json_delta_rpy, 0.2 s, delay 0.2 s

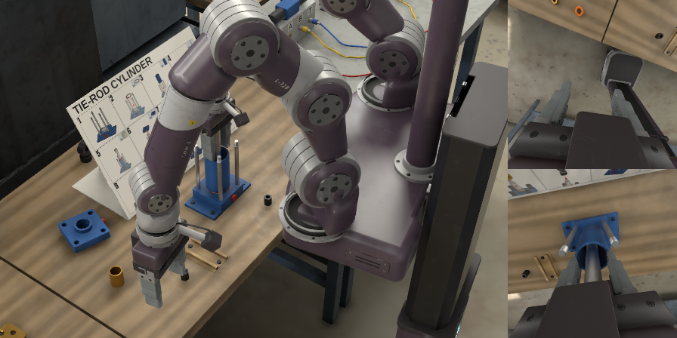R 421 -109 155, -1 0 -100, -15 -99 0, 46. L 251 381 300, 0 -1 -100, 1 -100 1, 66. Base. Camera -247 1064 1321, 32 -66 -67, -90 -44 0

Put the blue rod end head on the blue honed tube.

{"right": {"position": {"x": -0.4, "y": -0.4, "z": 38.9}}, "left": {"position": {"x": -0.4, "y": 0.0, "z": 0.1}}}
